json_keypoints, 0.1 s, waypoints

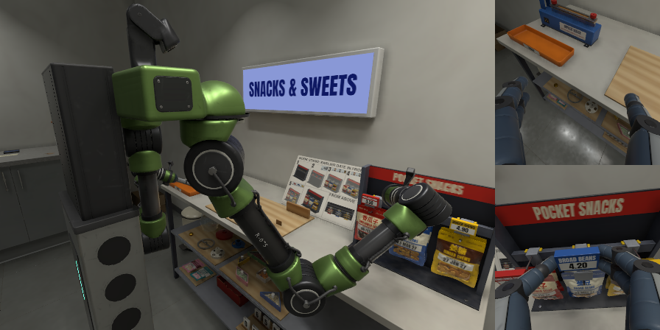R 631 -463 287, 95 1 -32, 1 -100 0, 51, tips 0 -34 145, 12 34 146, -12 34 147. L 340 498 161, 71 41 -57, 50 -87 0, 126, tips 0 75 145, 12 -74 147, -12 -74 147. Base. Camera -209 -641 591, 65 71 -26, 74 -67 -1
{"right": {"points": [517.6, -463.7, 325.8, 631.0, -427.5, 287.1, 631.4, -498.6, 287.2], "thumb": [0.0, -34.1, 144.9], "index": [11.5, 34.1, 146.3], "middle": [-11.5, 34.1, 146.6]}, "left": {"points": [254.8, 449.3, 229.4, 376.4, 435.2, 160.4, 303.4, 561.8, 160.6], "thumb": [0.0, 75.2, 145.4], "index": [11.5, -74.1, 146.5], "middle": [-11.5, -74.1, 146.5]}, "base": [0.0, 0.0, 0.000]}

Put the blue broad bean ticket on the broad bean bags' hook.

{"right": {"points": [524.5, -471.9, 324.1, 638.2, -443.5, 285.8, 638.4, -499.9, 286.0], "thumb": [0.0, -23.1, 142.4], "index": [11.5, 25.2, 144.6], "middle": [-11.5, 25.2, 144.6]}, "left": {"points": [254.9, 450.4, 229.3, 376.1, 436.4, 159.5, 303.1, 563.0, 160.4]}, "base": [-0.1, 0.1, 0.000]}
